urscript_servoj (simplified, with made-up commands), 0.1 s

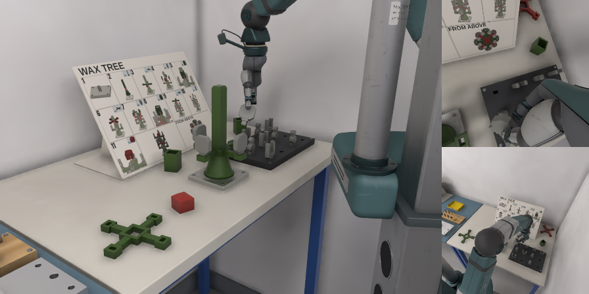R joints -49 26 98 58 51, 346 388 951, -62 0 -79, 78 -4 -62, 1, tips 15 35 125, 16 58 126, 6 44 67. Torso joints 580. Base. Camera -727 365 1220, 94 8 -34, 9 -100 1
servoj([-0.8610, 0.4542, 1.7078, 1.0143, 0.8961])
rq_move(253)
set_thumb([0.015, 0.035, 0.125])
set_index([0.016, 0.058, 0.126])
set_middle([0.006, 0.044, 0.067])
set_torso([0.580])
set_base([0.000, 0.000, 0.0000])

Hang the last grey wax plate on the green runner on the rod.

servoj([-0.9410, 0.4682, 1.6901, 1.1360, 1.2252])
rq_move(255)
set_thumb([0.017, 0.041, 0.123])
set_index([0.017, 0.052, 0.124])
